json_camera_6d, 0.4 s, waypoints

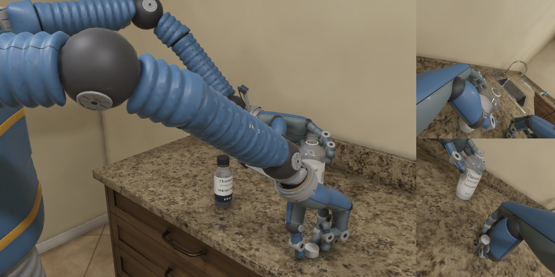R 253 261 1025, 1 93 37, 84 -21 49, 43, tips 27 41 198, 42 109 200, 11 110 199, -18 65 106. L 295 55 1221, 26 69 -67, -96 12 -25, 96, tips 27 -14 198, 42 -136 199, 11 -136 199, -18 -65 106. Camera 649, -2 -93 -37
{"right": {"position": [0.253, 0.261, 1.025], "rotation": [-0.535, -0.306, 0.788, 0.845, -0.207, 0.493], "gripper": 0.043, "thumb": [0.027, 0.041, 0.198], "index": [0.042, 0.109, 0.200], "middle": [0.011, 0.110, 0.199], "ring": [-0.018, 0.065, 0.106]}, "left": {"position": [0.295, 0.055, 1.221], "rotation": [0.099, -0.710, -0.697, -0.960, 0.117, -0.255], "gripper": 0.096, "thumb": [0.027, -0.014, 0.198], "index": [0.042, -0.136, 0.199], "middle": [0.011, -0.136, 0.199], "ring": [-0.018, -0.065, 0.106]}}

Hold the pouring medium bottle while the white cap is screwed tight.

{"right": {"position": [0.253, 0.263, 1.026], "rotation": [-0.534, -0.304, 0.789, 0.845, -0.207, 0.493], "gripper": 0.046, "thumb": [0.026, 0.038, 0.198], "index": [0.042, 0.110, 0.200], "middle": [0.011, 0.110, 0.199], "ring": [-0.018, 0.065, 0.107]}, "left": {"position": [0.296, 0.057, 1.218], "rotation": [0.101, -0.708, -0.699, -0.959, 0.118, -0.258], "gripper": 0.097, "thumb": [0.027, -0.013, 0.198], "index": [0.042, -0.136, 0.199], "middle": [0.011, -0.136, 0.199], "ring": [-0.018, -0.065, 0.107]}}
